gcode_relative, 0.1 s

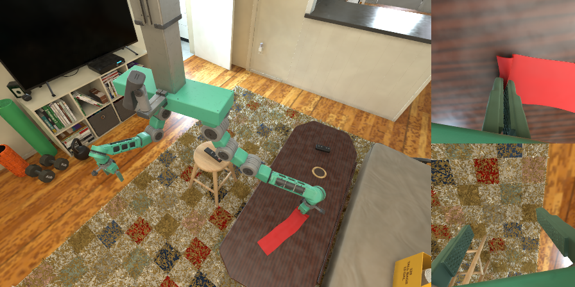R 329 -321 588, 0 0 -100, 0 -100 0, 104. L 0 833 448, 0 0 -100, 88 -48 0, 4. Base. Camera 716 570 1733, -60 -28 -75, -42 91 0

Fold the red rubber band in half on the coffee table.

T2 G91 G1 X11.6 Y-6.6 Z16.4 A0.0 B0.0 C0.0 S6.3
